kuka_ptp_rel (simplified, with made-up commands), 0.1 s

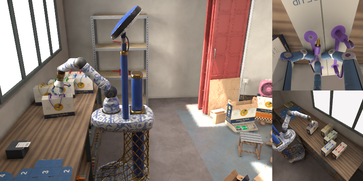R joints -6 37 -48 92 44 57 -117, 558 -221 192, 24 2 -97, 47 87 14, 20, tips 0 -17 132, 16 9 133, -16 9 132. Torso joints 573. Base. Camera -44 1896 1039, -5 -93 -36, -100 6 -1

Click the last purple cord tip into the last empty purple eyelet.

PTP_REL {A1 0.14, A2 0.06, A3 0.05, A4 -0.07, A5 0.03, A6 0.01, A7 -0.09}
GRIP(11.6)
SET_thumb({thumb_x 0.0, thumb_y 1.5, thumb_z -0.5})
SET_index({index_x -1.3, index_y -1.0, index_z 0.0})
SET_middle({middle_x 1.0, middle_y -0.5, middle_z 0.0})
